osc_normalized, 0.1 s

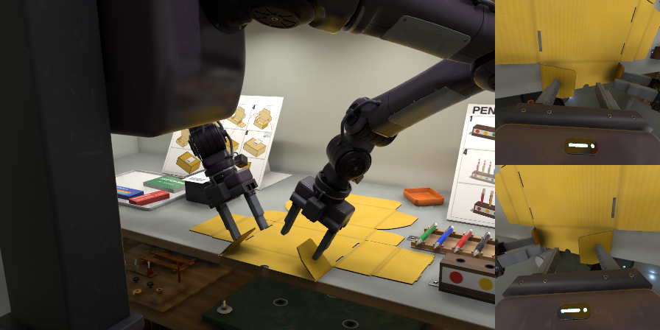R 380 -66 859, 0 47 -88, 0 -88 -47, 70. L 380 64 859, 0 -48 -88, 0 -88 48, 70. Base. Camera -454 -544 1264, 79 57 -25, 58 -82 -5

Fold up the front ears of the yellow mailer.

[-0.004, 0.016, -0.037, 0.104, 0.007, -0.011, -0.27, -0.001, -0.009, -0.045, -0.099, 0.001, 0.002, -0.27, 0.000, 0.000, 0.000]
